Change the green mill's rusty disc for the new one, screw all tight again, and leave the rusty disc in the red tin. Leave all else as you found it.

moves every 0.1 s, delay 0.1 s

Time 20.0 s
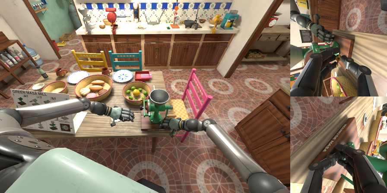C548 R532684350434565537443424531000t500496641i523502646m500509648r477502646e598618253 L476665351583556501444583498010t500514644i523494645m500486647r477493646e377584297

L488517501499500532500r500504498
L489517500499501532500
L489517501499500532500
L490518501499500532500
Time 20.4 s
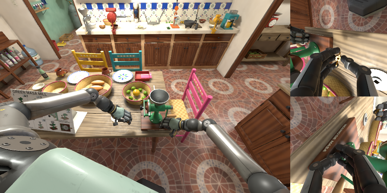C548 R532684350434565538443424531000t500496641i523502646m500509648r477502646e598618253 L470674351549587501413549498009t500513644i523495645m500486647r477494646e381584303

L491519501499500530500
L492520500499500527500e541512530
L495520500500500521500e535505526
Rt500495502 L497519501500500514500e528503520
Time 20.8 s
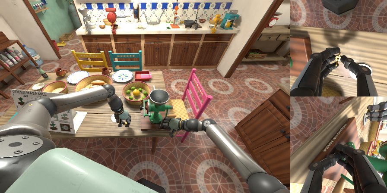C548 R532684350434565537443424531000t500496641i523502646m500509648r477502646e598618253 L464683352510600500401510498009t500513644i523495645m500486647r477494646e395591315

L499516499500500508500e518502512
L500511499t500492497m500510496r500502499e510500506
L500506499
hold
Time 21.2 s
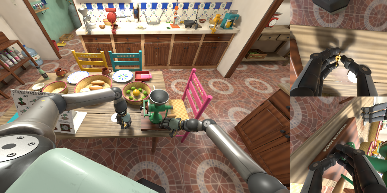C548 R532684350434565538443424531000t500496641i523502646m500509648r477502646e598618253 L463690352500600500400500498009t500513644i523495645m500486647r477494646e403591320

hold
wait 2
L501500499498500499500
L500502500493500496500
L500503501492500494500
